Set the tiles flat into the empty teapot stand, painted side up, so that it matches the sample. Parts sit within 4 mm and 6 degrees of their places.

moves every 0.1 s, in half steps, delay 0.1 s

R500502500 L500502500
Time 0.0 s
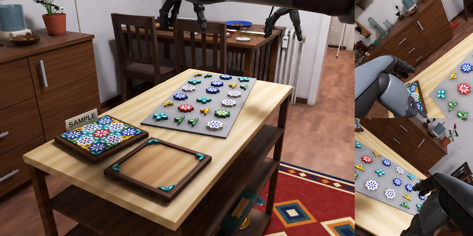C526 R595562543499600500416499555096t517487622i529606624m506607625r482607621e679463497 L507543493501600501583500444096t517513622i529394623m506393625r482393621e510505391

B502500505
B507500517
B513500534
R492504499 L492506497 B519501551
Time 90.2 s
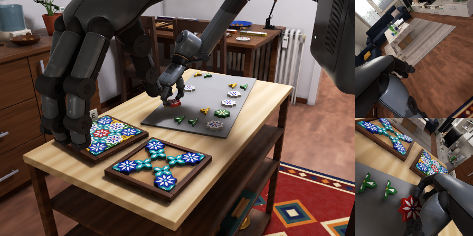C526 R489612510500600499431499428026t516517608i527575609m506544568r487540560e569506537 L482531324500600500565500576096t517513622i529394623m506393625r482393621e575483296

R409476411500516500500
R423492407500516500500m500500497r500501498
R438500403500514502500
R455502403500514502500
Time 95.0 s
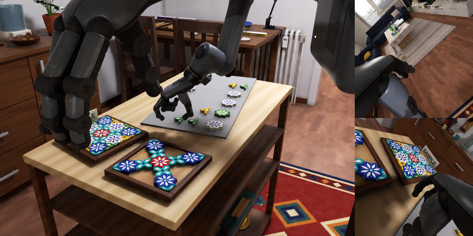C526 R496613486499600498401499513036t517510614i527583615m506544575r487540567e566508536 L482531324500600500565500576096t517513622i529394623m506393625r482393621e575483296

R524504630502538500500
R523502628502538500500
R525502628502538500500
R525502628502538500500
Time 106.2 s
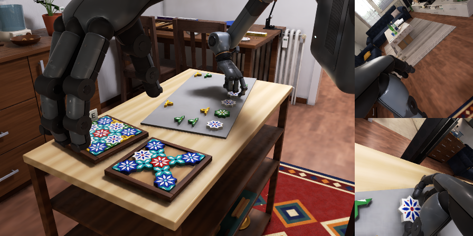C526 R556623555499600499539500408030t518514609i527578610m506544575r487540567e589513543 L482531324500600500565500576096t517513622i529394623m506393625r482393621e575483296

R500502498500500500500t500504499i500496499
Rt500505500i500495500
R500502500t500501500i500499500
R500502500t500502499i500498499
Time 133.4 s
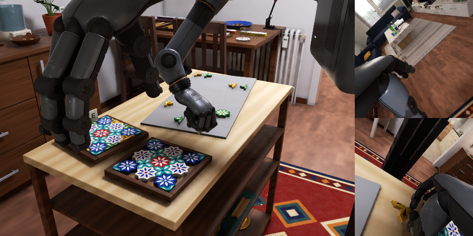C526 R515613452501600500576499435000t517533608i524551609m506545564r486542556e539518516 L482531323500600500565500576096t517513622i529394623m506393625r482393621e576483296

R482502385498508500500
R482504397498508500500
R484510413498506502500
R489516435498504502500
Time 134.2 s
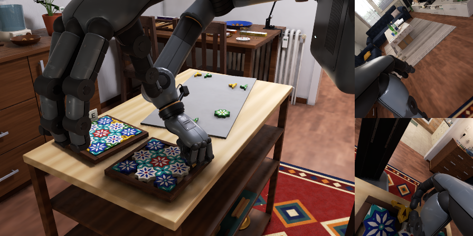C526 R510617420501600499571499430000t517533608i524551609m506545564r486542556e529526497 L482531323500600500565500576096t517513622i529394623m506393625r482393621e576483296

R500504500498500502500
R502502500
hold
hold
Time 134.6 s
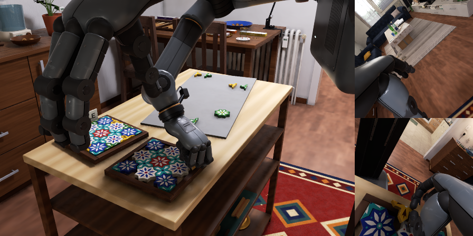C526 R510617419500600498571499429000t517533608i524551609m506545564r486542556e529526497 L482531323500600500565500576096t517513622i529394623m506393625r482393621e576483296

R502506500502500498500
R504510497502498498500
R504512497
R500512500
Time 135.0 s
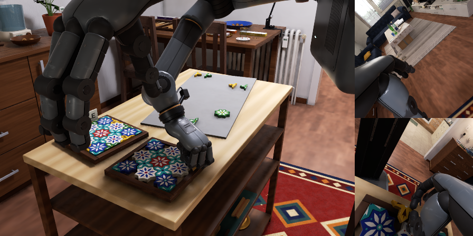C526 R510618419501600499571499430000t517533608i524551609m506545564r486542556e529527496 L482531323500600500565500576096t517513622i529394623m506393625r482393621e576483296

R493510505
R487506510
R485502510
R485502510
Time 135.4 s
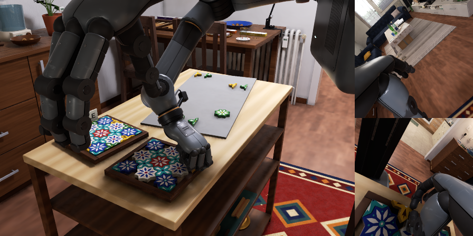C526 R509620420501600499572499430000t517533608i524551609m506545564r486542556e529528496 L482531323500600500565500576096t517513622i529394623m506393625r482393621e576483296

R491502505502500500500
R496504503
R498506500
R498510500
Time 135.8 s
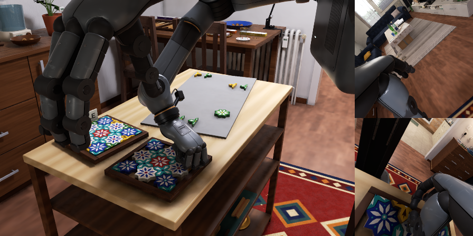C526 R507620421501600500571499430000t517533608i524551609m506545564r486542556e529528495 L482531323500600500565500576096t517513622i529394623m506393625r482393621e576483296

hold
hold
hold
Rt501503499i500496498
R500498502t500501500i500499500
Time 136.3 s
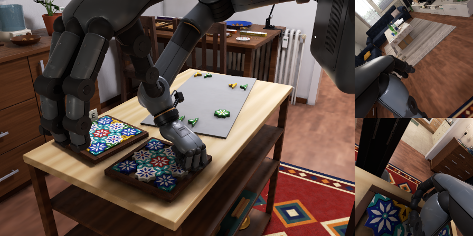C526 R507621421501600500571499430000t517533608i524551609m506545564r486542556e529529495 L482531323500600500565500576096t517513622i529394623m506393625r482393621e576483296

R500488502t500499500i500501500
R501478506t500498500i500502500
R500472518500504500500t500497500i500503500
R501470534500510500500t500493500i501511500m500499505r500499504e512464541
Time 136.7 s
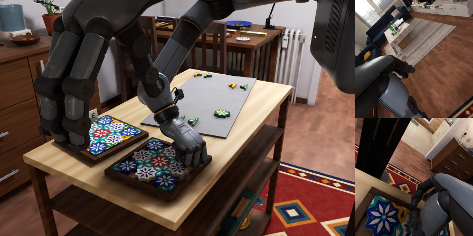C526 R507617422501600500571499430000t517532608i524552610m506545564r486542556e529525498 L482531323500600500565500576096t517513622i529394623m506393625r482393621e576483296

R502480556500514500500t500489501i501515500m500498507r500498506e522466556
R503492578498518500500t500493501m500499507r500498508e533474568
R503500598498524498500t500498499i501506499m500500506
R503502613500528498500t500503499r500500504 L500502502
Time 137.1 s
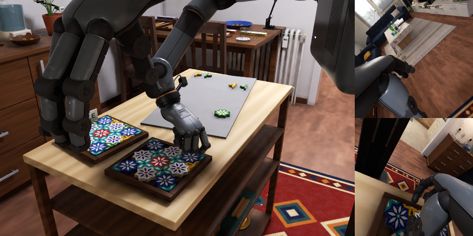C526 R507613436500600499562499422016t517522609i526567610m506543571r487540564e536520512 L482531323500600500565500576096t517513622i529394623m506393625r482393621e576483296

R508502616500528500500m500500503 L500502502
R510502616500528500500
R513502613500528498500
R515504613500530498500
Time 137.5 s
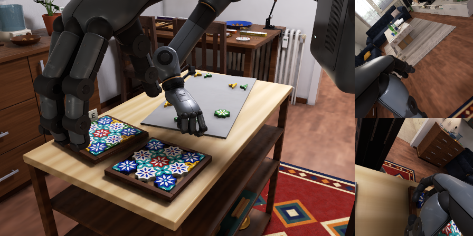C526 R508613461500600499544499410014t517525608i526568609m506543575r487540566e551517527 L482531324500600500565500576096t517513622i529394623m506393625r482393621e575483296

R519504612500528500500
R523502614502528500500
R527502611502528500500 L502502500
R533502611500528500500
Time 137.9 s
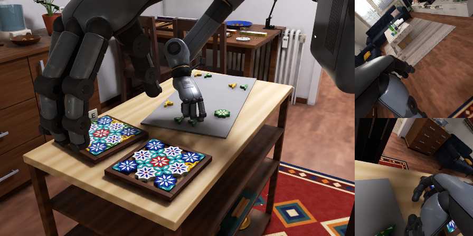C526 R513613485500600499524499403013t517525608i526568609m506543575r487540566e568513537 L482531324500600500565500576096t517513622i529394623m506393625r482393621e575483296

R539502608500528500500
R543502607500528500500e571470519
R547502609500528500500
R551502606500530500500
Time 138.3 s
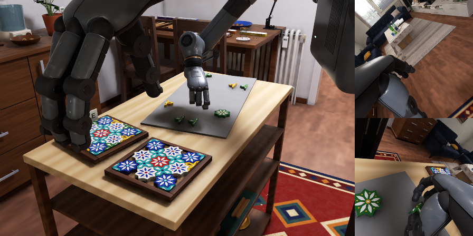C526 R521613509500600499503499400013t517525608i526568609m506543575r487540566e583509541 L482531323500600500565500576096t517513622i529394623m506393625r482393621e576484296

R559502607500530500500
R563502605502528500500
R569502606502528500500
R570502602500528500500
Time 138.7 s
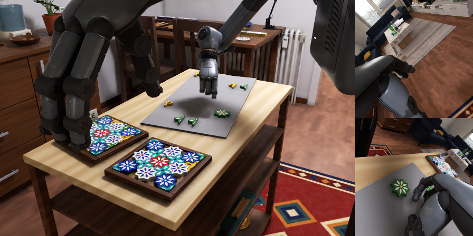C526 R534613532500600499481499402013t517525608i526568609m506543575r487540566e596505542 L482531323500600500565500576096t517513622i529394623m506393625r482393621e576484296

R574502603500528500500
R576502601500528500500
R580504602502528500500
R582506600502528500500
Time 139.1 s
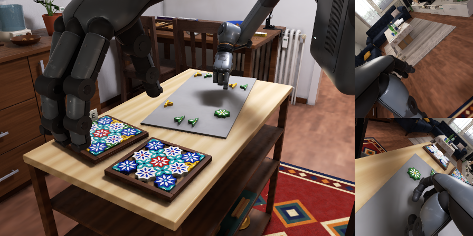C526 R548613551499600499463498407013t517525608i526568609m506543575r487540566e602504542 L482531323500600500565500576096t517513622i529394623m506393625r482393621e576484296

R575516589500526500500
R565524576500522500500
R548528556502514500500
R532524540502510500500
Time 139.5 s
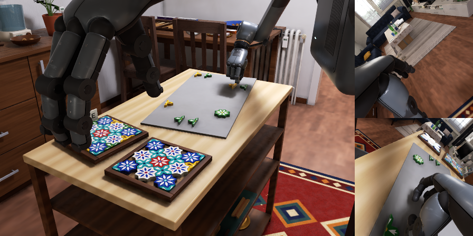C526 R565616572499600499445498416013t517525608i526568609m506543575r487540566e603508542 L482531323500600500565500576096t517513622i529394623m506393625r482393621e576484296

R519520524502506500500
R512514513502504500500e494502501
hold
hold
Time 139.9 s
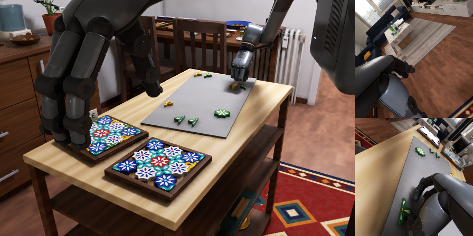C526 R569620577499600499442499419013t517525608i526568609m506543575r487540566e602511543 L482531323500600500565500576096t517513622i529394623m506393625r482393621e576483296

hold
hold
R498510500t500502500i500498500
R498518498t500504500i500496500
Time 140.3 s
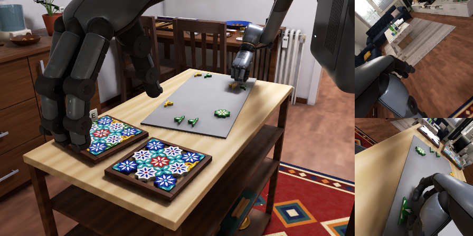C526 R569620577499600500442499419013t517525608i526568609m506543575r487540566e602511543 L482531323500600500565500576096t517513622i529394623m506393625r482393621e576483296

R500520498i500496500
R502518500t500503500i500496500
R500514498t500502500i500496500
Rt500502500i500496500
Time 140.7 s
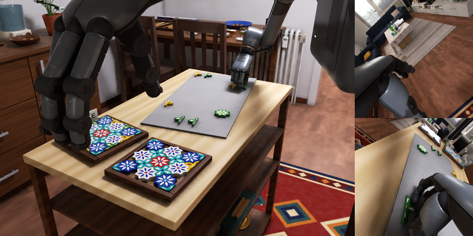C526 R569624576499600499442499419006t517530608i525562609m506543575r487540566e600514543 L482531323500600500565500576096t517513622i529394623m506393625r482393621e576483296

Rt500502500i500495500
Rt500497500i500496500
Rt500498500i500500501
R500502502t500502499i500499499m500500499
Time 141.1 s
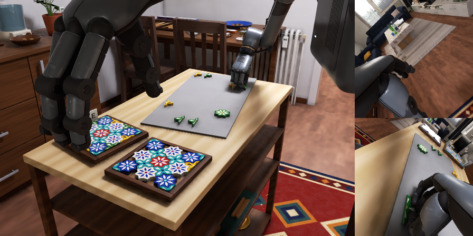C526 R569624576499600500442499419005t517529608i525558609m506543575r487540566e600514543 L482531323500600500565500576096t517513622i529394623m506393625r482393621e576483296

Rt501506498i500497498m500500497r500500497
R500500500t501507498i500494497
R500490498t500501500i500499500m500500501r500500501
R496480497500498500500t500503499i500497499m500500501r500500501
